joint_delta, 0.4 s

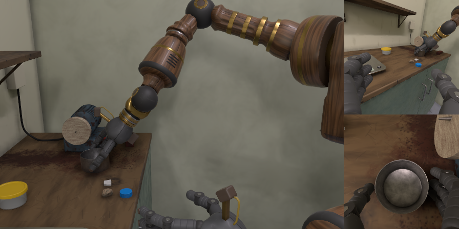R joints -43 120 97 -131 32 12, 577 -634 812, 49 -41 -77, -64 -76 0, 100, tips 0 -60 145, 23 58 147, 0 58 147, -23 58 147. L joints 50 -17 37 82 -73 -3, 699 -182 888, 7 -100 3, -100 -7 0, 108, tips 0 64 145, 23 -62 146, 0 -62 146, -23 -62 146. Torso joints 607. Camera 1080 216 1228, -67 -69 -28, -72 69 -1

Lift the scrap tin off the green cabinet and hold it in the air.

R501499500500501499487t500507501i500496501m500495501r500496501 L501500499500500500499t500500499i500500500m500500500r500500500
